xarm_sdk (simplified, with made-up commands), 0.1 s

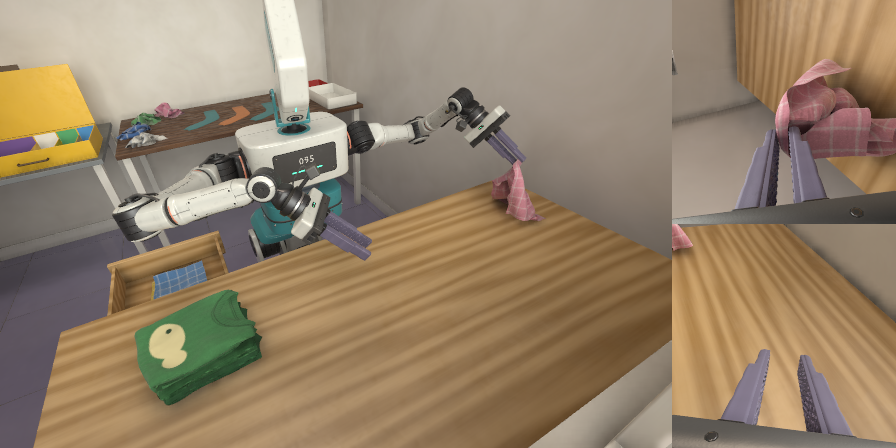R 526 -24 972, 45 65 -61, 83 -56 0, 33. L 424 589 983, 74 33 -59, -54 -23 -81, 13. Base. Camera 1014 -312 1450, -74 34 -59, 45 89 -6
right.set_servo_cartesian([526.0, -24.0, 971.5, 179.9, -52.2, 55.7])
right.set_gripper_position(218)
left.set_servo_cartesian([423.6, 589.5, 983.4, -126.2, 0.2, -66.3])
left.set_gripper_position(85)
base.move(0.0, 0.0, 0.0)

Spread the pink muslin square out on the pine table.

right.set_servo_cartesian([525.9, -23.7, 971.9, 179.9, -52.2, 55.8])
left.set_servo_cartesian([434.5, 574.7, 1016.1, -124.6, 0.1, -67.3])
left.set_gripper_position(44)
